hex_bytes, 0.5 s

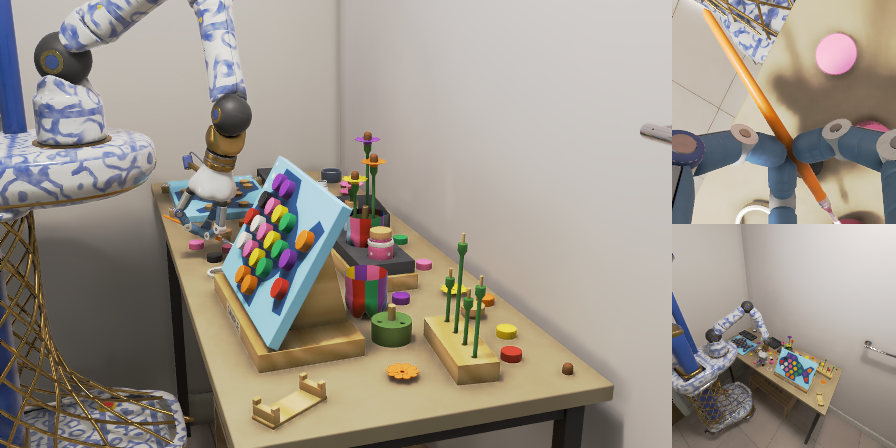R -268 484 1466, -30 95 10, 92 26 27, 3, tips 0 -7 132, 12 8 132, -7 3 132. Base. Camera 535, 0 30 95, 100 1 0

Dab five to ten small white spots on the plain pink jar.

90F8F08547A48B0A86FFF800800800800800800800800800800800800
